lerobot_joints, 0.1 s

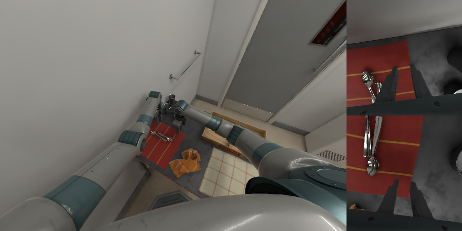R joints 39 25 -55 91 45 -96 0, 580 -159 837, 0 0 -100, 75 -66 0, 28. L joints 47 -16 -17 42 2 -91 72, 703 -21 838, 0 0 -100, 76 -66 0, 30. Torso joints 870. Base. Head -12 50. Camera 132 -18 1590, 62 -13 -77, -21 -98 0
{"right_j1.pos": 39.0, "right_j2.pos": 24.9, "right_j3.pos": -54.7, "right_j4.pos": 90.8, "right_j5.pos": 44.9, "right_j6.pos": -96.0, "right_j7.pos": -0.2, "right_grip.pos": 22, "left_j1.pos": 46.6, "left_j2.pos": -16.1, "left_j3.pos": -16.9, "left_j4.pos": 42.3, "left_j5.pos": 1.7, "left_j6.pos": -90.9, "left_j7.pos": 72.2, "left_grip.pos": 23, "t1.pos": 869.8, "forward.pos": 0.0, "left.pos": 0.0, "turn_left.pos": 0.0, "pan.pos": -12.0, "tilt.pos": 50.2}

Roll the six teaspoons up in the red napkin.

{"right_j1.pos": 38.3, "right_j2.pos": 24.6, "right_j3.pos": -55.1, "right_j4.pos": 89.5, "right_j5.pos": 44.1, "right_j6.pos": -94.5, "right_j7.pos": -0.7, "right_grip.pos": 22, "left_j1.pos": 46.5, "left_j2.pos": -16.1, "left_j3.pos": -16.8, "left_j4.pos": 40.1, "left_j5.pos": 1.6, "left_j6.pos": -88.6, "left_j7.pos": 72.1, "left_grip.pos": 23, "t1.pos": 869.8, "forward.pos": 0.2, "left.pos": 0.0, "turn_left.pos": 0.0, "pan.pos": -12.0, "tilt.pos": 50.2}
